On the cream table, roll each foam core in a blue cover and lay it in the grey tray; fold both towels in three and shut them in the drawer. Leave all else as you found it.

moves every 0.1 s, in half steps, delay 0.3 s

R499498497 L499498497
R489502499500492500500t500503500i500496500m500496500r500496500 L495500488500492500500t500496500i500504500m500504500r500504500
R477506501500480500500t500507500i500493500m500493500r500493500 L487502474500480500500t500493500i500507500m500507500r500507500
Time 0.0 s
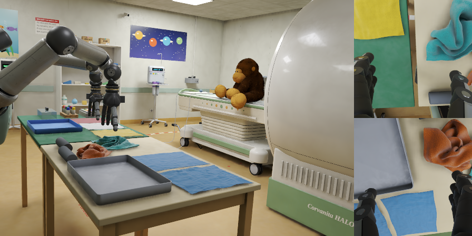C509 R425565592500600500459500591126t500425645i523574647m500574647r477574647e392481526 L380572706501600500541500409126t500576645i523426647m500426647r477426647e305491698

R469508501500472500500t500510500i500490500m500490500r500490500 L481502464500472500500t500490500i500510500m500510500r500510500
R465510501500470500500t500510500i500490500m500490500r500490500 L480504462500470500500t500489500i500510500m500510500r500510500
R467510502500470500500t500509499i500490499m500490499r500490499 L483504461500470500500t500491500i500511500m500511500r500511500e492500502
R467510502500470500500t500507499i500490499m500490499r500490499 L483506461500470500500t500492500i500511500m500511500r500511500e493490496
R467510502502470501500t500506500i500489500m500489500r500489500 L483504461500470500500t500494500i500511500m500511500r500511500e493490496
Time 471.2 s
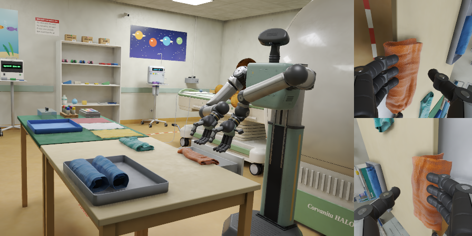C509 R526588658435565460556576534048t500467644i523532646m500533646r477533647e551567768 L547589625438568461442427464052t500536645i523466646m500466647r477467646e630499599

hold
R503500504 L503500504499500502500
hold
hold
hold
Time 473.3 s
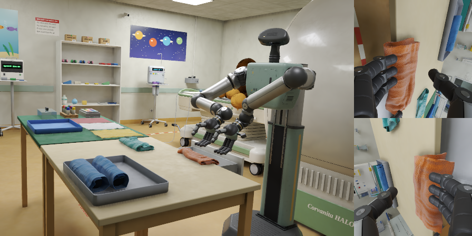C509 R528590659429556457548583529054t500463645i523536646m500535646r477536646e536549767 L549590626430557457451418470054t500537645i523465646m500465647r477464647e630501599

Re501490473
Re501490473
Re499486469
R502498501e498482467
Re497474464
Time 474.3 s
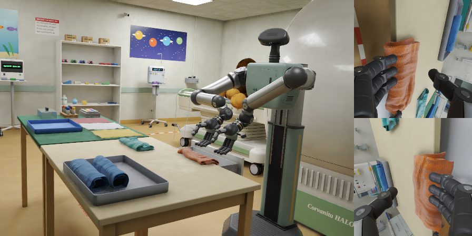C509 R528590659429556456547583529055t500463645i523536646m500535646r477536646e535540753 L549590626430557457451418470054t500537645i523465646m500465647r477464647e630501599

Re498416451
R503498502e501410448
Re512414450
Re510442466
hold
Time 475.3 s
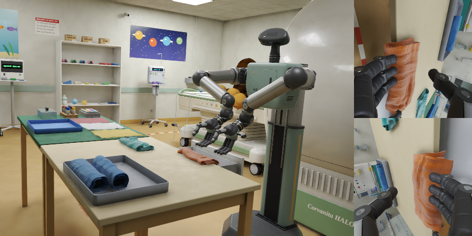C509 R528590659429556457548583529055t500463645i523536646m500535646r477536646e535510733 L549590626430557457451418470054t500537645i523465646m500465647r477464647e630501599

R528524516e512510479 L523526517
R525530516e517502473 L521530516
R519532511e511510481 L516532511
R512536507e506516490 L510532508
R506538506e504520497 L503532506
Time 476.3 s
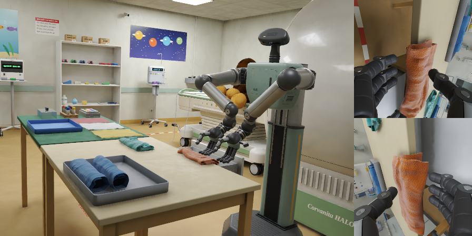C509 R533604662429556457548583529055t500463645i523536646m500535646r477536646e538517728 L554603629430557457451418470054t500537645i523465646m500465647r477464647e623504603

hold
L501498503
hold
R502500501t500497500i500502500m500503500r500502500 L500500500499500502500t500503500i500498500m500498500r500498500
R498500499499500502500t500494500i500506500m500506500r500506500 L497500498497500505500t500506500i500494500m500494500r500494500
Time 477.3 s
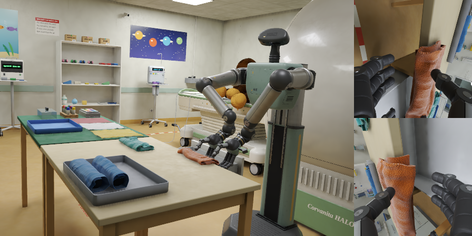C509 R532612661428554457546584528067t500457645i523542647m500542646r477542647e540520727 L552610629428554456454416472067t500542645i523458647m500458647r477458647e617505608

R482496488491500511500 L481494485493500508500e518536492
R478494490494500510500 L480492487493502508500e511530497
R476494489496498507500 L477492487
R477494487 L477494487
R480496487500500500500 L479496488
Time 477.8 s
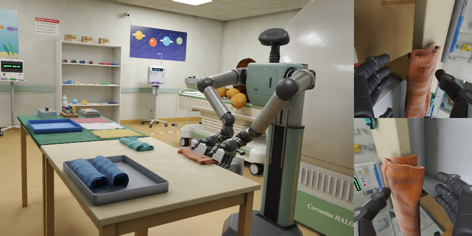C509 R527612658424546454539589524079t500451645i523547647m500547646r477548646e542520725 L548609625425547453460412476079t500549645i523452647m500452647r477452647e623514604

R481498489 L483498490
R486496492 L483496493
R490494494e497492501 L489496496e515516494
R494494499 L495496497
hold
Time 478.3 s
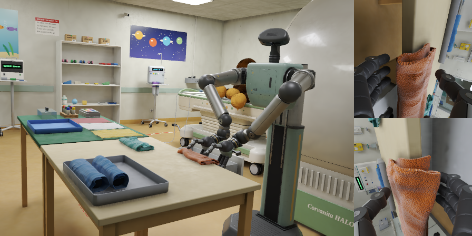C509 R521611654423544453537590523079t500451645i523547647m500547646r477548646e543516722 L542608622424545454461411477079t500549645i523452647m500452647r477452647e627518602

hold
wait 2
R503496504t500502500i500499500m500499500r500499500 L504498505t500498500i500501500m500501500r500501500
R506494506t500505500i500496500m500495500r500496500 L508496507t500495500i500504500m500504500r500504500e505506498
R508490507t500505500i500495500m500494500r500495500 L510494508t500494500i500505500m500505500r500505500e509514496
R508490507i500495500r500495500 L508494507t500496500i500505500m500505500r500505500e509514496
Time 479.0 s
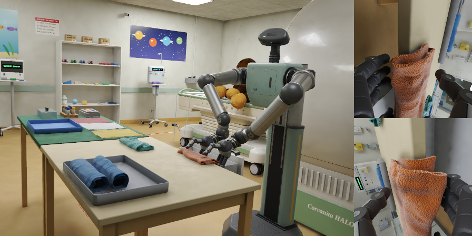C509 R520610653423544453537590523079t500451645i523547647m500547646r477548646e543515722 L541608621424545454461411477079t500549645i523452647m500452647r477452647e628519601

R506490506i500495500m500495500r500495500 L506494506i500505500m500505500r500505500e511510497
R506490506t500502500i500495500m500495500r500495500 L506492506t500498500i500505500m500505500r500505500e511508497
R508488507t500504500i500495500m500495500r500495500 L506492506t500496500i500505500m500505500r500505500e506508497
R508488507t500505500i500495500m500495500r500495500 L504492505t500495500i500505500m500505500r500505500e509510496
R504490505t500505500i500495500m500495500r500495500 L504492505t500495500i500505500m500505500r500505500e511510497
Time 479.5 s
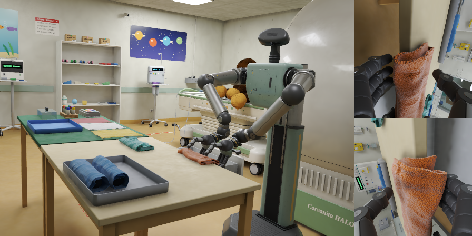C509 R521609654423544453537590523069t500455645i523542647m500541646r477543646e542515723 L542607622424545454461411477069t500544645i523458646m500458647r477457647e630521601

R504492505t500505500i500495500m500495500r500495500 Lt500495500i500505500m500505500r500505500e508510498
R506492506t500505500i500495500m500495500r500495500 L505494503t500495500i500505500m500505500r500505500e508512498
R506492506t500505500i500495500m500495500r500495500 L506494506t500495500i500505500m500505500r500505500e508512498
R504492505t500505500i500495500m500495500r500495500 Lt500495500i500505500m500505500r500505500e510512499
R504496505t500505500i500495500m500495500r500495500 L504498505t500495500i500505500m500505500r500505500
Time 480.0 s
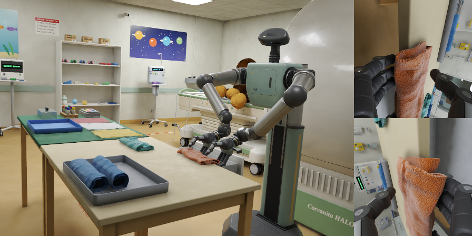C509 R523606655423544453537590523056t500460645i523535647m500534646r477536646e541515725 L543606623424545454461411477057t500539645i523465647m500465647r477464647e632522600

R504496505t500505500i500495500m500495500r500495500 L505496503t500495500i500505500m500505500r500505500e507514499
R507498504t500505500i500495500m500495500r500495500 L504496505t500495500i500505500m500505500r500505500e510516499
R505500503t500505500i500495500m500496500r500495500 L504500505t500495500i500505500m500505500r500505500e507514499
R504502505t500505500i500495500m500496500r500495500 L504502505t500495500i500505500m500505500r500505500e506514501
R504502505t500505500i500495500m500496500r500495500 L504502505t500495500i500505500m500505500r500505500e506516501
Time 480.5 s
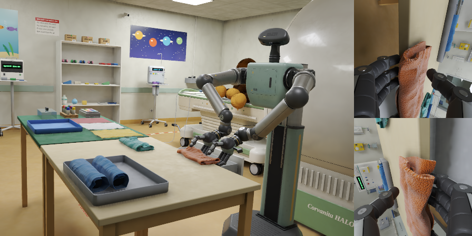C509 R524605656423544453537590523043t500467645i523528647m500527646r477529647e540516726 L544605623424545454461411477043t500533645i523472647m500472647r477471647e634524599

R504502505t500505500i500495500m500496500r500495500 L505502503t500495500i500505500m500505500r500505500e506516501
R504502505t500505500i500495500m500496500r500495500 L504504505t500495500i500505500m500505500r500505500e508518502
R504502505t500505500i500495500m500496500r500495500 L504502505t500495500i500505500m500505500r500505500e508518502
R504504505t500505500i500495500m500496500r500495500 L504502505t500495500i500505500m500505500r500505500e506514501
R503502504t500505500i500495500m500496500r500495500 L504502505t500495500i500505500m500505500r500505500e506514501
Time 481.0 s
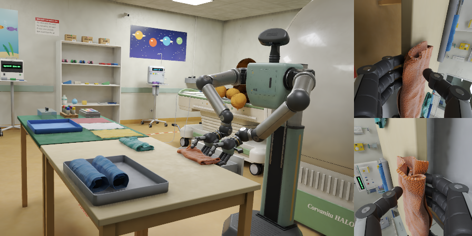C509 R525606656423544453537590523030t500473645i523521647m500521646r477522647e540517726 L545606624424545454461411477030t500526645i523479647m500479647r477478647e636527599

R503500504t500505500i500495500m500496500r500495500 L504500505t500495500i500505500m500505500r500505500e509512500
R503500504t500505500i500494500m500496500r500495500 Lt500495500i500505500m500505500r500506500e509512500
Rt500505500i500494500m500496500r500495500 L503500504t500495500i500505500m500506500r500506500
Rt500505500i500494500m500496500r500495500 Lt500495500i500505500m500506500r500506500
Rt500505500i500494500m500495500r500495500 Lt500494500i500505500m500506500r500506500
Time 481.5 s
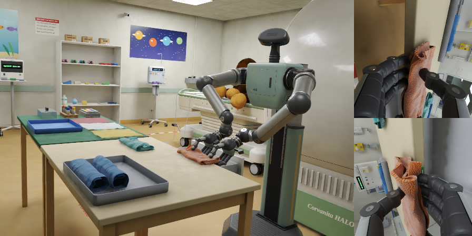C509 R525607657423544453537590523018t500480645i523514647m500516646r477515647e540518726 L546607624424545454461411476016t500519645i523486647m500486647r477485647e638530600

Rt500506500i500494500m500495500r500495500 Lt500494500i500506500m500506500r500506500
Rt500506500i500493500m500495500r500494500 Lt500493499i500506500m500507499r500506499
Rt500507499i500493499m500494499r500494499 Lt500498498i500506499m500509498r500507499
Rt500502499m500493499r500493499 Lt500495498i500504499m500505498r500504499
Rm500493499 Lt500490496i500504498m500507497r500504498
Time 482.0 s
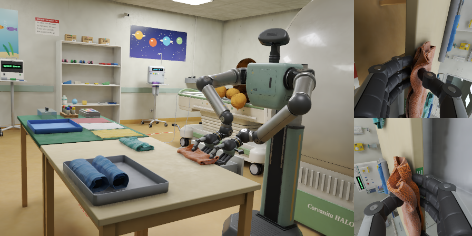C509 R525607657423544453537590523009t500485646i523507647m500511647r477508647e540518726 L546607624424546454461411477007t500515646i523492647m500491648r477493647e638531600

Rm500492499 Lt500484494i500505497m500508496r500505497
Rm500492499 Lt500481492i500507496m500510495r500507496
Rt500508497i500496499m500496498 Li500506497
Rt500514494i500494497m500494496r500495497
Rt500519492i500492496m500491495r500493496
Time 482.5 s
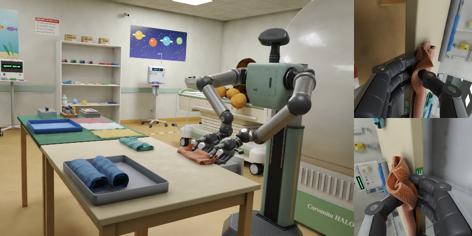C509 R525607657423544453537590523007t500483647i523502647m500508648r477503647e540518726 L546607624424545454461411477006t500516646i523496646m500492648r477497647e638531600

hold
hold
R501494503 L501496503
R501480503504500493500 L501482503503500495500
R499466502507500488500 L499468502508500490500
R499458502508500486500r500494498 L499462502509500489500
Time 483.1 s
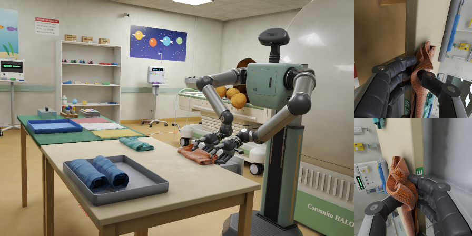C509 R525607657423544453537590523005t500485646i523500646m500508647r477501646e540518726 L546607624424545454461411477005t500514646i523497646m500491648r477498646e638531600

R499460502509500484500 L501462503508500486500
R499464502509500484500 L499464502508500486500t500484493
R497464501508500486500 L499464502508500486500
R495466504509500489500 L496464503508502486500
R496468507509500489500 L494466506507502488500
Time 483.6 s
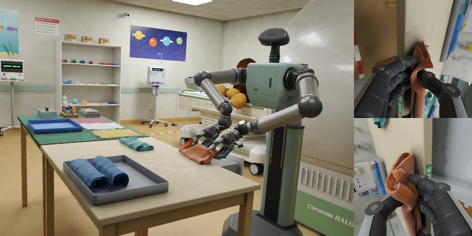C509 R525600657429555456546584529005t500485646i523500646m500508648r477501646e537510730 L546600625428555456454416471005t500514646i523497646m500491648r477498646e651534596

R497470510508500486500 L492466510505500487500
R495474513509502484500 L490468513506500485500e457600586
R497480517508502486500 L493470517507500488500e448614618
R502484522506500490500 L496476523505500491500e452620652
R506488526505500491500 L503488523502500492500e457608680
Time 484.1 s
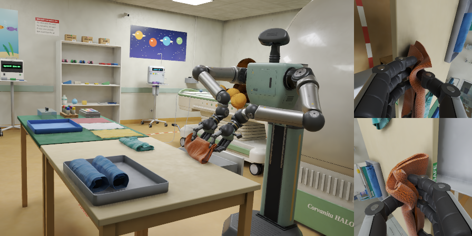C509 R524592657436566461556575535005t500486646i523500646m500508648r477501646e533501735 L545592626435566461444425466005t500513645i523497646m500491648r477498646e656553605

R506490526504500493500 L508492523502498492500e461578677
R504492530506500494500 L509494528503498490500e462546662
R501492539508500490500 L505494540504498489500e462522642
R499496547506500490500 L500492546504498489500e472506595
R492500551505500491500 L494494547504500493500e487500543
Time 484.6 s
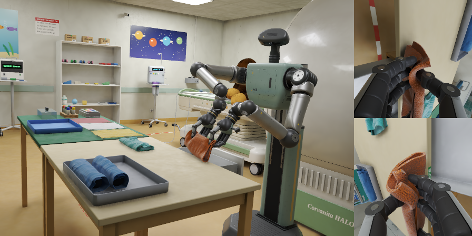C509 R525588663443574465564567539005t500486645i523500646m500509648r477501647e531497741 L545588631442574466437433461005t500513645i523497646m500490648r477498646e646581646

R490502547503500495500 L492498548502500497500e497498505
R488502546502500497500 L490502547502498497500e500498491
R485504547504500497500 L488504546503498495500e499498486
R484506549505500496500 L485506547503500495500m500513495e495498488
R484506546503500495500 L484506546e488496493
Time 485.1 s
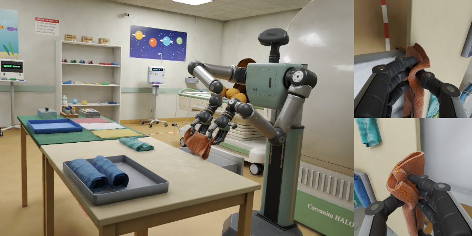C509 R524588675449580469569560542005t500486645i523500646m500509648r477501647e527494752 L545588643449580469432440458005t500512645i523497646m500490648r477498646e640585670

R482506545e492498551 L483506543501500498500e483494493
R481506547 L483506543e483490493
R479508546 L482508545e482490488
R479508546 L479508546e479488484
R477510545 L478510543e477488483
